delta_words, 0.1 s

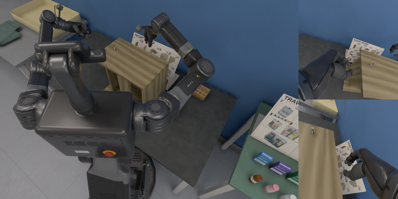R -1 654 858, -4 100 1, -31 -2 95, 19, tips 15 30 125, 24 64 125, 6 64 126, -10 40 66, -21 39 59. L -376 649 915, 72 59 -37, -27 -24 -93, 5, tips 15 -33 125, 16 -62 126, 7 -44 74, -9 -40 66, -22 -39 59. Base. Camera 1050, 0 83 56, 100 0 0

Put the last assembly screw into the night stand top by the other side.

R right 59 down 14 near 6 ccw 3 tipright 1 open 1t500500500i500500500m500500500r500500500l500500500 L right 0 tipaway 0 open 1t500500500i500500499m500500500r500500500l500500500 B500500500
